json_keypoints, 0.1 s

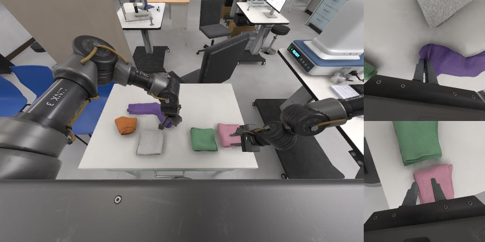R 358 -252 883, 31 31 -90, 94 0 33, 34. L 497 55 824, 20 3 -98, 67 73 16, 6. Base. Camera 119 -1 1434, 53 0 -85, 0 -100 0
{"right": {"points": [319.9, -288.6, 990.5, 332.2, -251.8, 873.8, 382.9, -251.9, 891.5]}, "left": {"points": [473.2, 51.8, 941.9, 506.2, 64.6, 826.5, 488.8, 45.7, 822.3]}, "base": [0.0, 0.0, 0.000]}

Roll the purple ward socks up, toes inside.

{"right": {"points": [320.0, -288.1, 990.9, 332.3, -251.3, 874.2, 383.0, -251.4, 891.9]}, "left": {"points": [480.2, 61.9, 948.9, 507.5, 66.7, 831.3, 489.0, 47.0, 829.4]}}
